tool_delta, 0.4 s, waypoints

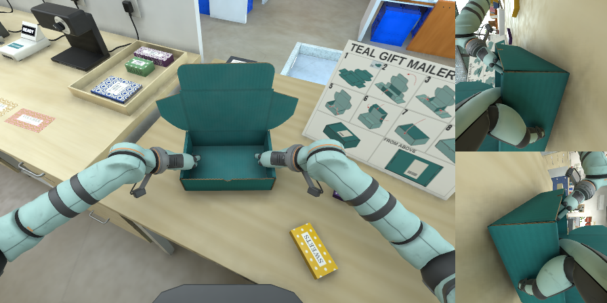R 117 509 358, 6 78 62, -100 1 8, 5, tips 11 30 104, 18 46 104, 4 48 103. L -115 512 356, 0 76 65, -100 1 -1, 5, tips 12 -30 104, 18 -47 104, 4 -48 104. Base. Head 0 45. Camera 547, 0 80 60, 100 0 0

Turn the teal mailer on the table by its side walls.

R500499500500500500495t503514495i499492497m500498499 L500499500500500500495t500489496i500504498m500501500 B514525445
